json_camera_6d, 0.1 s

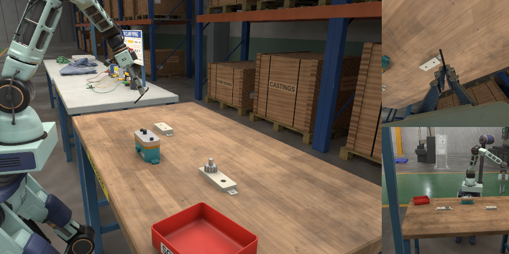R -221 -166 1336, 41 84 34, -15 -30 94, 6. Base. Camera 431, 0 -95 -31
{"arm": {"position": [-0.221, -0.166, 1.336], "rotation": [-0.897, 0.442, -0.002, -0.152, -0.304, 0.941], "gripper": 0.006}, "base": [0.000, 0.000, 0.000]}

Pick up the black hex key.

{"arm": {"position": [-0.203, -0.169, 1.321], "rotation": [-0.799, 0.584, 0.141, -0.054, -0.304, 0.951], "gripper": 0.000}, "base": [0.000, 0.000, 0.000]}
